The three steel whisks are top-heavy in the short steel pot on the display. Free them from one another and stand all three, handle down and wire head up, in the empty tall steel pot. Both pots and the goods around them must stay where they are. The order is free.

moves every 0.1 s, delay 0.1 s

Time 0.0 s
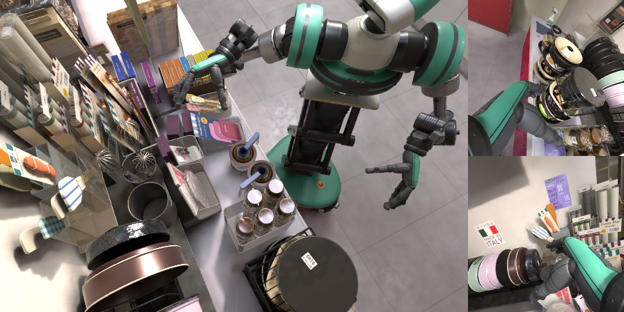C564 R481659361496550413403476491096t515488623i521606624m504606625r487607622l472604602e489715445 L607705321416546472454466582096t515512623i521394624m504394625r487393622l472396602e688735385

hold
R498501499501501500500t500505501i500495501m500495500r500495500l500497502
R495503497502502500500
R489508493504503501500t500504501i500495501m500495500r500495500l500497502
R481513488507506501500t500505500i500495500m500495500r500495500l500496502
R474518484510508502500t500503500i500498500m501500500l500496502
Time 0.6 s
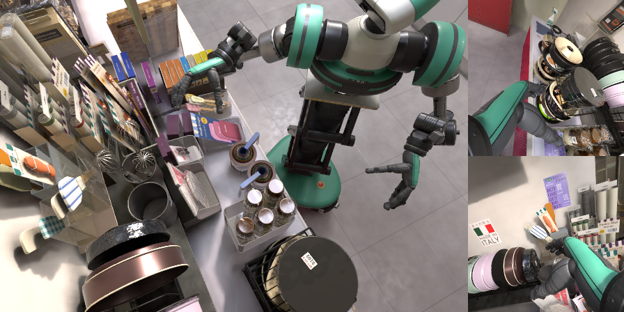C564 R478661359493553416403475493092t515493624i521600626m504601625r488601622l472601604e488714445 L607705321416546472454466582096t515512623i521394624m504394625r487393622l472396602e688735385

R469521482513510502500t500512502i500495501m500498500r500497500
R468523482514511502500t500501500i500499500m500497500l500501500
R469523482514512502500t500510501i500495501l501500500
R471523484514512502500t501519500i500490501m500495500l500499500
R472522486514512502500t500496499i500502499m500499500e487454501
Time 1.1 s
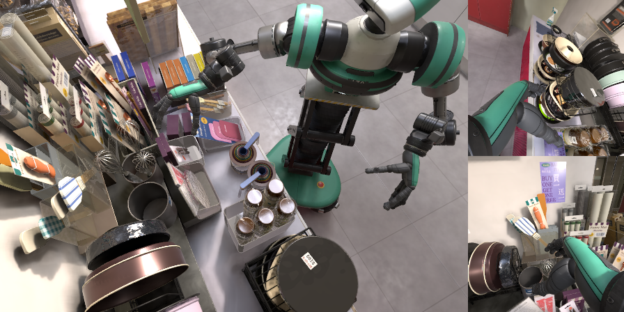C564 R462673350477570432404472505075t515504626i521593626m504596625r488597622l472598606e483703447 L606705321416546472454466582096t515512623i521394624m504394625r487393622l472396602e688735385

R475519488514511502500m500501500
R478516491513510502500
R478514494512510502500e499417502
R478514494513511502500e508410491
R481512493513511502500e513424477
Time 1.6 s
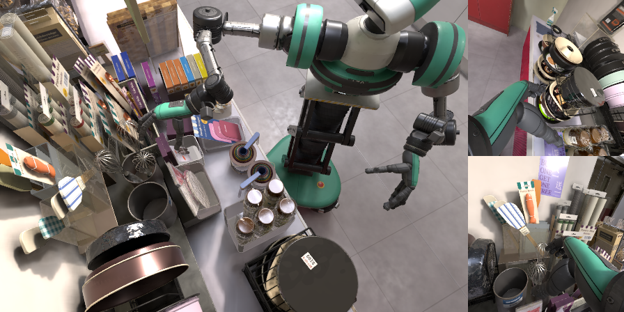C564 R449683346463582456407467516083t515498624i521596625m504596625r488597622l473594607e478673447 L606705321416546472454466582096t515512623i521394624m504394625r487393622l472396602e688735385

R486511492512509501500
R489507493509507501500
R492506496507505501500
R495504499504503501500
L500499501
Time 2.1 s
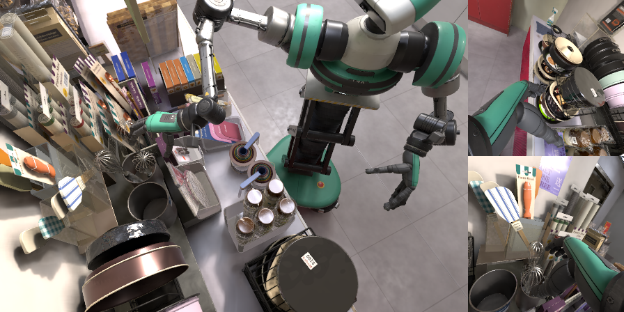C564 R442688344456587477411461523083t515498624i521596625m504596625r488597622l473594607e484649436 L607705321416546472454466582096t515512623i521394624m504394625r487393622l472396602e688735385

R499500501
R500499500
hold
hold
R499502500
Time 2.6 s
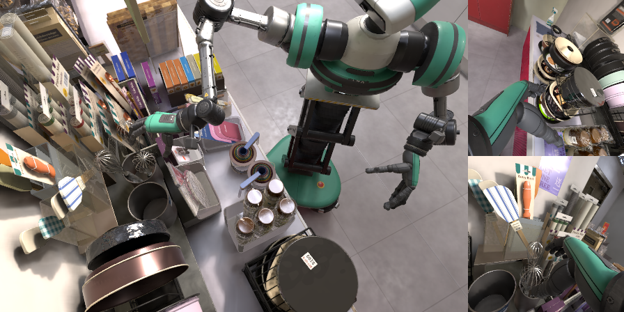C564 R441688344456587477411461523083t515498624i521596625m504596625r488597622l473594607e484648435 L607705321416546472454466582096t515512623i521394624m504394625r487393622l472396602e688735385

R497506500
R492513500500501500500
R488520499
R486525497500501500500
R485527496500501500500
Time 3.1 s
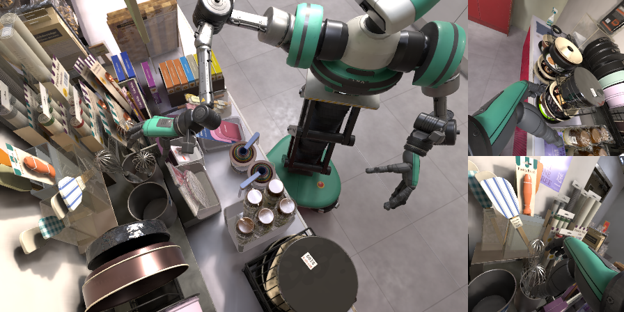C564 R438694344456587478411461524083t515498624i521596625m504596625r488597622l473594607e484649434 L607705321416546472454466582096t515512623i521394624m504394625r487393622l472396602e688735385

R486526495
R487524494
R491519495
R494513497
R497506499
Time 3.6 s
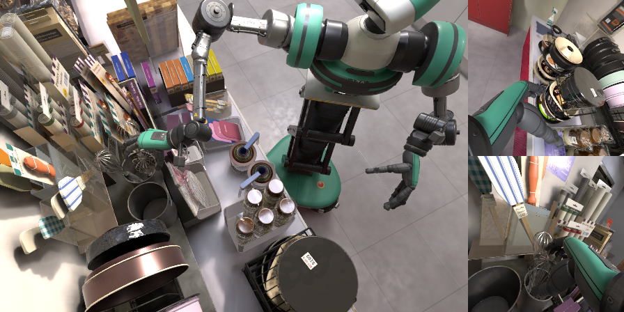C564 R432706342455587478411461524083t515498624i521596625m504596625r488597622l473594607e483652428 L607705321416546472454466582096t515512623i521394624m504394625r487393622l472396602e688735385

hold
R500500500
Rt500502500i500498500m500499500r500499500l500498501
Rt500507500i500492500m500493500r500494500l500492502
Rt500512500i500487500m500488500r500488500l500488501
Rt500512500i500487500m500488500r500488500l500488500
Rt500512500i500487500m500488500r500488500l500489500
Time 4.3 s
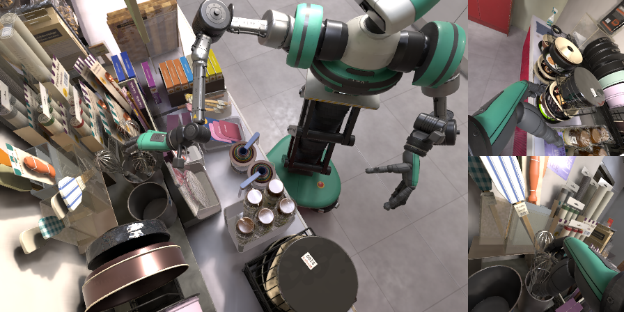C564 R431707341455587478411461524069t515505624i521588625m504589625r488590622l473585609e483652427 L607705321416546472454466582096t515512623i521394624m504394625r487393622l472396602e688735385

Rt500498500i500501500m500488500r500488500l500489500
Rt500499500i500499500m500495500l500499500
Rt500506500i500498500m500503500r500498500l500505500
Rt500512500i500494500m500502499
Rt500513499i500494500m500499499
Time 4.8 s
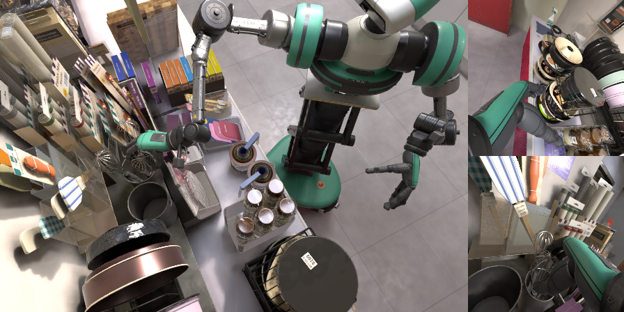C564 R431707341455587478411461524057t515508624i521581625m504579626r488575622l473576609e483652427 L607705321416546472454466582096t515512623i521394624m504394625r487393622l472396602e688735385

Rm500496499
Rt501511499i500491499m500494499r500498500l500498500
hold
hold
hold
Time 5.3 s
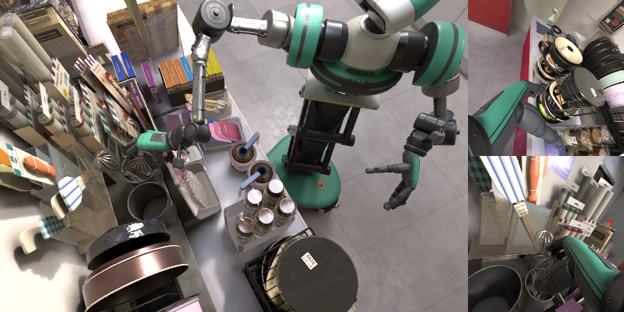C564 R431707341455587478411461524053t515511624i521580625m505579625r488576622l473577609e483652427 L607705321416546472454466582096t515512623i521394624m504394625r487393622l472396602e688735385

hold
R500493500500499500500
R499486500500498499500
R498473501500496498500
R497462502500494498500t501512499m499497499r500498499
R496452502500493498500
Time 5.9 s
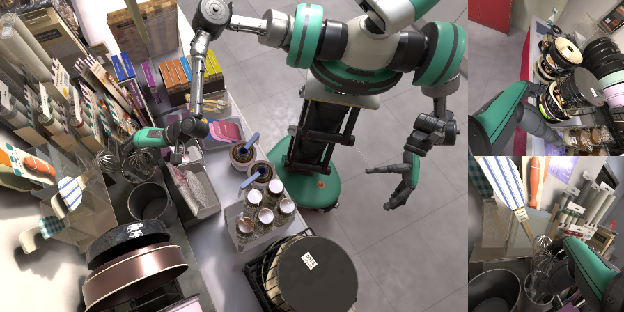C564 R431700341458588476410462521053t515511624i521580625m505579625r488575622l473577609e483652430 L606705321416546472454466582096t515512623i521394624m504394625r487393622l472396602e688735385

R496448502501493498500
R496446500501492498500
R497445496500492497500
R499447486500493497500
R502449475500494497500
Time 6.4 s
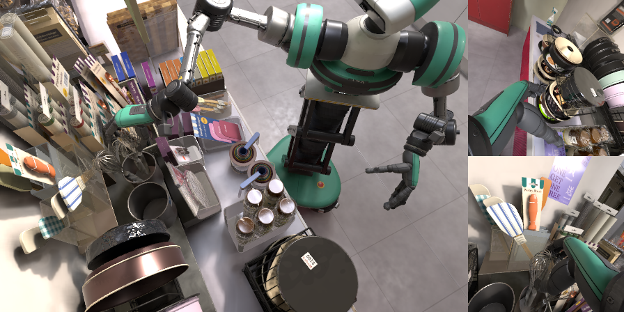C564 R429675341466590472406467508053t515511624i521580625m504579625r487575621l473577609e484649436 L606705321416546472454466582096t515512623i521394624m504394625r487393622l472396602e688735385

R506457463499494497500
R508466456498494496500
R509481454498494496500
R508493458498495497500
R505501469499497498500
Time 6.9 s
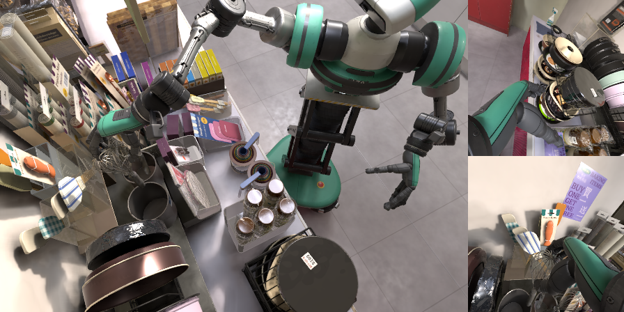C564 R432658321475591468404473499053t515511624i521580625m504579625r487575621l473577609e493638420 L607705321416546472454466582096t515512623i521394624m504394625r487393622l472396602e688735385

R503502481499498499500
R501501492
Rt499512499m500497500r500499500
hold
hold
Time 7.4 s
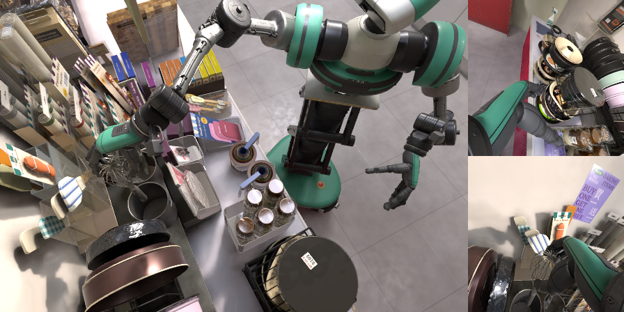C564 R434659314477591466403475497053t515511624i521580625m504579625r487575621l473577609e496639410 L606705321416546472454466582096t515512623i521394624m504394625r487393622l472396602e688735385

hold
R500504499
R499509498500500499500
R497518496501500499500
R496525494501500498500
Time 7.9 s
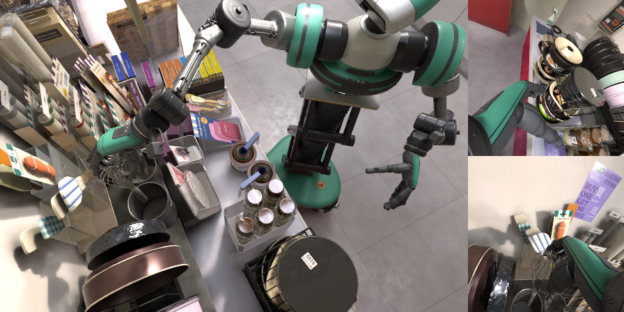C564 R433661313478592466403476497053t514511624i521580625m504579626r487575621l473577609e496639410 L607705321416546472454466582096t515512623i521394624m504394625r487393622l472396602e688735385

R495535492501500498500
R494542490501500498500
R493547489502500498500
R493547489502500498500
R494545490502500498500t502512499
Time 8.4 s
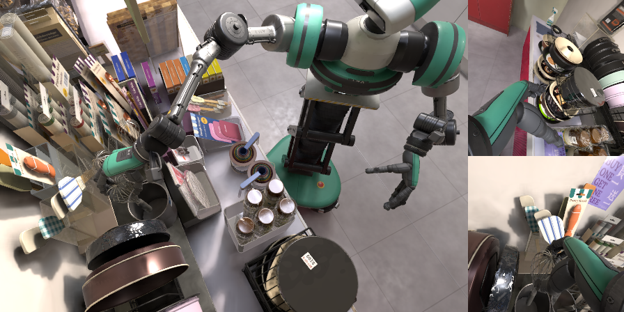C564 R430681309481593469402479496053t514511624i521580625m504579626r487575621l473577609e495646406 L607705321416546472454466582096t515512623i521394624m504394625r487393622l472396602e688735385

R495540491501500498500
R497533493501500498500
R498526495
R499522497
R499520498
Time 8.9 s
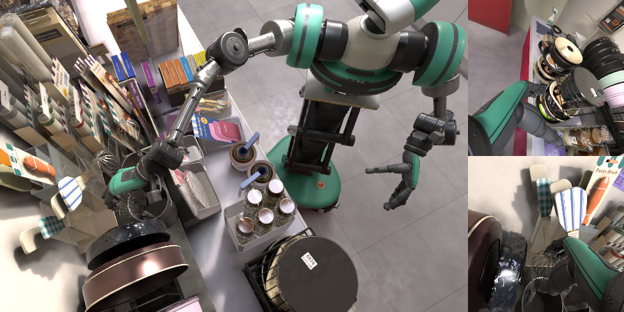C564 R428699305484594471402482495053t515511624i521580625m504579626r487575621l473577609e495654399 L606705321416546472454466582096t515512623i521394624m504394625r487393622l472396602e688735385

R500517498
R500512499
R500506500
hold
R500499500
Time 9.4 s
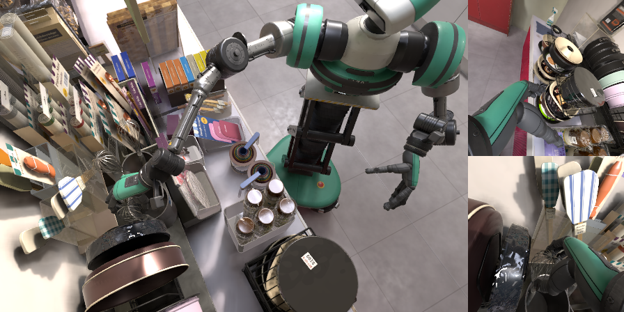C564 R428706304484594471402482495053t516511624i521580625m504579626r487575621l473577609e495657397 L606705321416546472454466582096t515512623i521394624m504394625r487393622l472396602e688735385

hold
hold
hold
hold
hold
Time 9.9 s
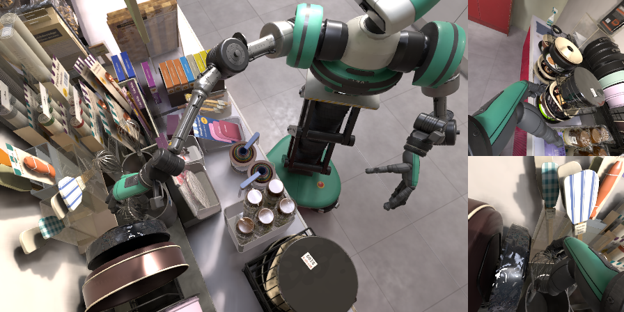C564 R428706304484594471402482495053t516511624i521580625m504579626r487575621l473577609e495658397 L607705321416546472454466582096t515512623i521394624m504394625r487393622l472396602e688735385

R500498501
hold
hold
hold
Rt500506500i500497500m500499500r500499500
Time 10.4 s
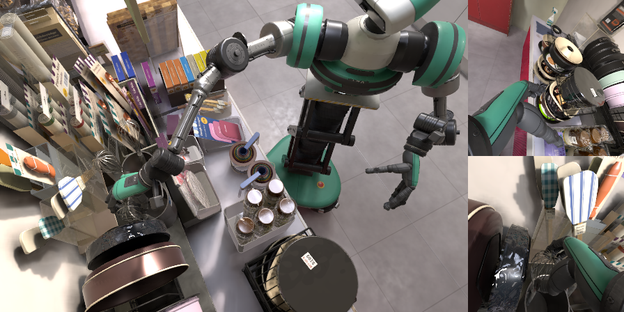C564 R428706304484594471402482495053t516511624i521580625m504579626r487575621l473577609e495658397 L607705321416546472454466582096t515512623i521394624m504394625r487393622l472396602e688735385

Rt500501500i500499500m500499500r500500501
Rt500499500i500501500m500501500r500501500l500501500
Rt500499500i500501500m500502500r500502500l500502500
Rt500499500i500502500m500503500r500503499l500503500
Rt500498500i500503500m500503500r500503500l500504500
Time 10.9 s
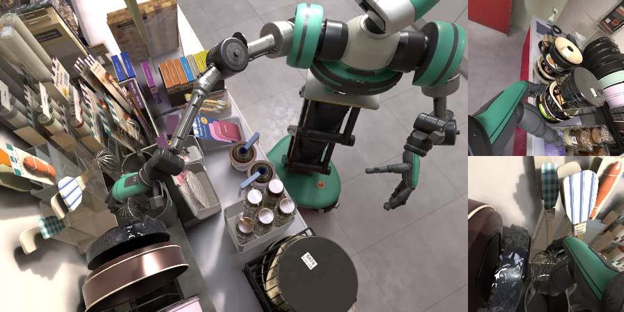C564 R428706304484594471402482495058t515509624i520582625m504581626r487577622l473578609e495658397 L607705321416546472454466582096t515512623i521394624m504394625r487393622l472396602e688735385

Rt500492500i500509500m500510500r500512500l500513499
Rt500490500i500511500m500512500r500516500l500515498
Rt500493500
Rt500498500
hold
